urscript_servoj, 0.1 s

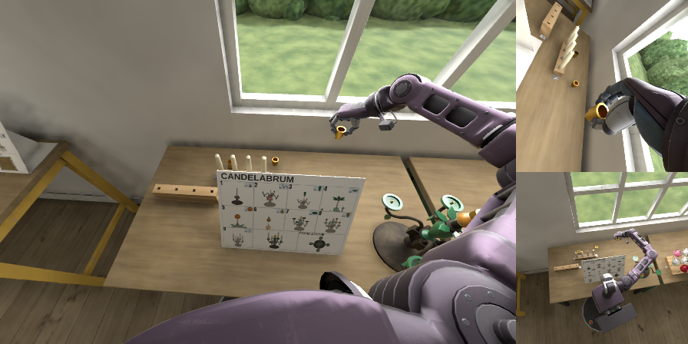R joints 85 74 -91 86 109 -51 -46, 514 -368 280, 8 -9 -99, 69 73 0, 23, tips 13 22 104, 20 57 105, 5 59 104, -8 36 47, -18 35 43. Torso joints 787. Base. Camera 121 -19 697, 56 -11 -82, -19 -98 0
servoj([1.4902, 1.2956, -1.5965, 1.4928, 1.9033, -0.8974, -0.7970])
rq_move(183)
set_thumb([0.013, 0.022, 0.104])
set_index([0.020, 0.057, 0.105])
set_middle([0.005, 0.059, 0.104])
set_ring([-0.008, 0.036, 0.047])
set_little([-0.018, 0.035, 0.043])
set_torso([0.787])
set_base([0.000, 0.000, 0.0000])

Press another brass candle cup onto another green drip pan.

servoj([1.4914, 1.2959, -1.5966, 1.4948, 1.9014, -0.8978, -0.7946])
rq_move(230)
set_thumb([0.013, 0.031, 0.102])
set_index([0.019, 0.052, 0.104])
set_middle([0.005, 0.054, 0.103])
set_base([-0.008, 0.003, -0.1205])
